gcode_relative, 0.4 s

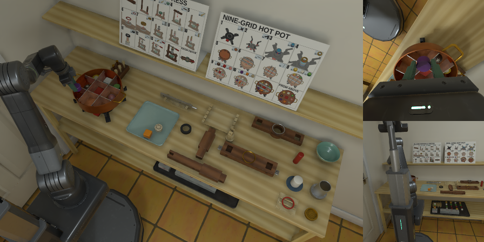R 488 253 208, 10 -10 -99, 71 70 0, 39. Base. Camera -96 -641 1336, 48 24 -85, 44 -90 0

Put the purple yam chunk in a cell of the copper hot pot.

G91 G1 X-0.2 Y0.1 Z-6.4 A0.0 B0.2 C0.4 S33.9
